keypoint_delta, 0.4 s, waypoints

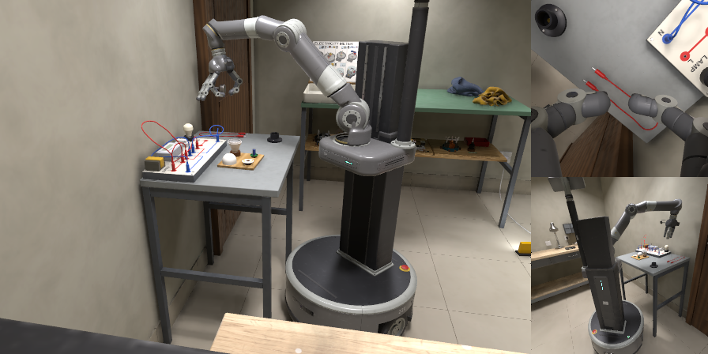R -176 382 1838, 17 98 -14, -89 9 -45, 18, tips 0 -22 158, 30 124 157, 0 19 160, -30 125 157. Base. Camera 1396, 0 39 92, 100 1 0

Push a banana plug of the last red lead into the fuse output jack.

R526514555485503514520495490t500500500i500500500m500500500r500500500 B500500500
